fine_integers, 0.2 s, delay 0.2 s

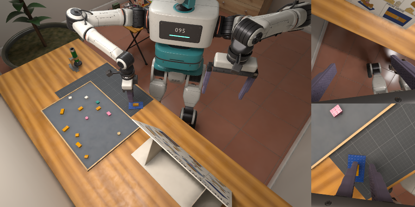R 377 -205 852, 0 0 -100, -98 -21 0, 27. L 462 213 1098, 0 0 -100, 0 -100 0, 128. Base. Camera 987 67 1665, -59 -13 -80, -22 98 0
37719,-20531,85167,24426,-19705,52,2676,46191,21344,109835,31408,-5,5,12800,0,0,0

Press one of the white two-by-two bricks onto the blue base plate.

37711,-20511,85160,24430,-19704,50,2676,46189,21422,109843,31412,-2,5,12800,-1,7,-239
